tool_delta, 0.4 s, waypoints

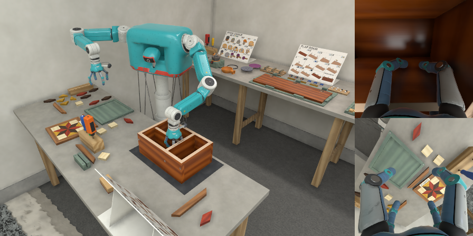R -527 661 1555, 1 100 2, -76 2 -65, 97, tips 0 -55 123, 55 0 123, 0 55 123, -55 0 123. L -33 892 1139, 0 100 -1, 100 0 -3, 32, tips 0 23 122, 25 0 123, 0 -22 122, -22 0 122. Base. Camera 967, -1 52 85, 100 2 0

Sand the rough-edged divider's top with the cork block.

R500500500500500500499t500500500i500500500m500500500r500500500 L500498442500500500499t500500500i500500500m500500500r501500500 B500500500
